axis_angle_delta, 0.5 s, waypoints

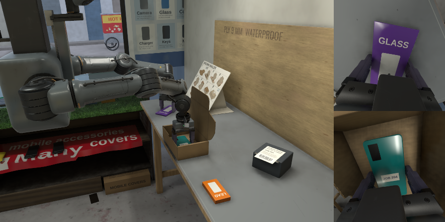R 579 0 16, 0 0 -100, 100 2 0, 78. L 635 467 13, 0 0 -100, -64 77 0, 83. Base. Camera 211 -1048 637, 25 89 -37, 96 -28 -3

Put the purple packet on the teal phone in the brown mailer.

right position: 0.0 0.0 0.9; rotation: 0.74 -0.44 0.52 0.1; gripper: 8.9
left position: -0.1 -0.1 0.9; rotation: -0.97 -0.25 0.07 0.1; gripper: 7.9
base: 0.0 0.0 0.0
